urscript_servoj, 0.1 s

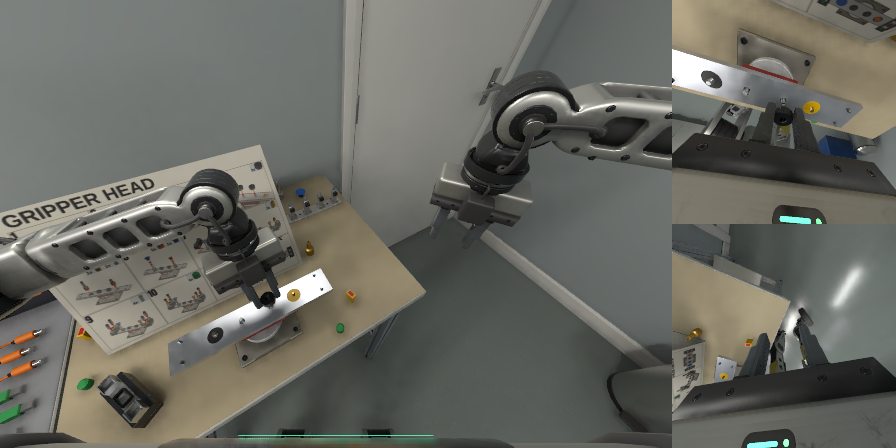R joints 98 56 -95 124 -86 89 92, 360 -200 1052, 0 0 -100, -42 -91 0, 42. L joints 53 46 -66 125 -98 96 108, 292 129 961, -22 -16 -96, 56 -83 1, 25. Torso joints 488. Base. Head 0 49. Camera 118 0 1359, 66 0 -75, 0 -100 0
servoj([1.7036, 0.9783, -1.6544, 2.1569, -1.4925, 1.5545, 1.6121]) # right
rq_move(157) # right
servoj([0.9198, 0.8105, -1.1440, 2.1868, -1.7045, 1.6709, 1.8803]) # left
rq_move(197) # left
set_torso([0.488])
set_base([0.000, 0.000, 0.0000])
set_head([0.0000, 0.8510])

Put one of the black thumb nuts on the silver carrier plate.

servoj([0.9077, 0.8131, -1.1525, 2.1718, -1.7127, 1.6625, 1.8553]) # left
rq_move(254) # left
set_base([0.000, 0.000, -0.0003])
set_head([-0.0002, 0.8499])
